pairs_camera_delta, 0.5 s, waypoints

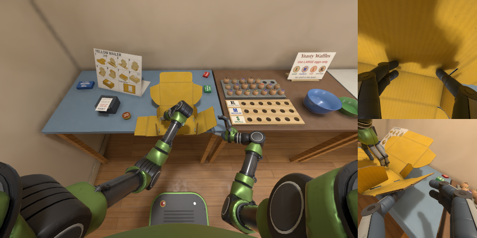R 229 18 807, -51 -61 61, 73 -68 -7, 48, tips 0 -34 146, 12 32 147, -12 32 147. L -50 -5 897, -2 14 99, -99 16 -5, 76, tips 0 47 146, 12 -46 147, -12 -46 147. Base. Camera 1575, 0 -57 -82

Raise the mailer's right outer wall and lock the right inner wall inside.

R: position x=-58 y=-21 z=+3 rotation rx=-47.5 ry=-29.1 rz=+33.5 grip=-1 thumb thumb_x=+0 thumb_y=+1 thumb_z=+0 index index_x=+0 index_y=+0 index_z=+0 middle middle_x=+0 middle_y=+0 middle_z=+0 | L: position x=-1 y=+10 z=+11 rotation rx=-0.8 ry=+0.5 rz=-0.5 grip=-1 thumb thumb_x=+0 thumb_y=-1 thumb_z=+1 index index_x=+0 index_y=-1 index_z=+1 middle middle_x=+0 middle_y=+0 middle_z=+0 | base forward=+0 left=+0 turn_left=+0.0
